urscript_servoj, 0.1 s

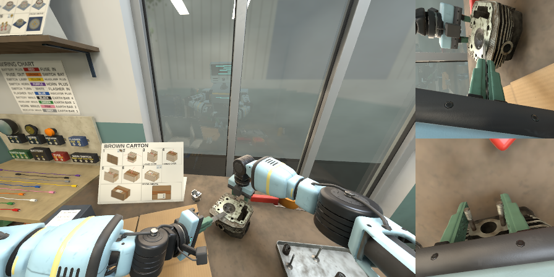R joints 104 20 -86 47 82 -81 -105, 664 -220 39, 1 1 -100, -74 -67 -2, 47. L joints 110 28 -107 115 10 -39 -8, 517 -53 134, 57 -68 -45, -30 34 -89, 1. Torso joints 408. Base. Head -7 23. Camera 204 -12 569, 91 -12 -39, -13 -99 0
servoj([1.8219, 0.3479, -1.5047, 0.8277, 1.4357, -1.4170, -1.8280]) # right
rq_move(147) # right
servoj([1.9271, 0.4876, -1.8706, 2.0077, 0.1749, -0.6745, -0.1460]) # left
rq_move(252) # left
set_torso([0.408])
set_base([0.000, 0.000, 0.0000])
set_head([-0.1286, 0.4030])

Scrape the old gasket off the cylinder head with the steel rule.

servoj([1.8220, 0.3470, -1.5048, 0.8196, 1.4352, -1.4181, -1.8363]) # right
rq_move(170) # right
servoj([2.0404, 0.4967, -1.9154, 2.0649, 0.3427, -0.6855, -0.1775]) # left
rq_move(255) # left
set_base([0.000, 0.000, -0.0001])
set_head([-0.1268, 0.4029])
